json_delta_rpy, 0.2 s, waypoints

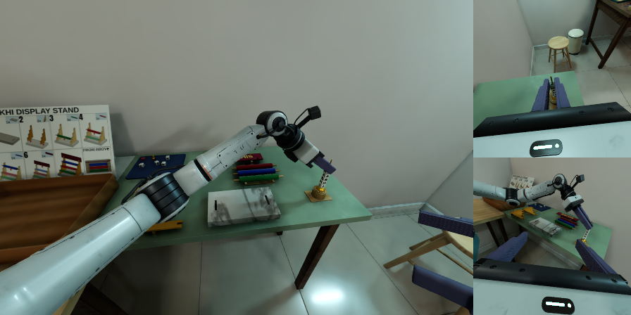R 359 -233 184, 51 80 -33, 84 -55 -4, 128. L 625 -161 128, 30 -74 -61, -93 -37 0, 14. Base. Head 14 33. Camera 157 22 431, 81 20 -54, 24 -97 0

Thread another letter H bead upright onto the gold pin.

{"right": {"position": {"x": -0.2, "y": -0.1, "z": 0.7}}, "left": {"position": {"x": -0.1, "y": 0.0, "z": -0.6}, "rotation": {"roll": 0.1, "pitch": -0.1, "yaw": 0.2}, "grip": 0.24}, "head": {"pan": -0.1, "tilt": 0.0}}
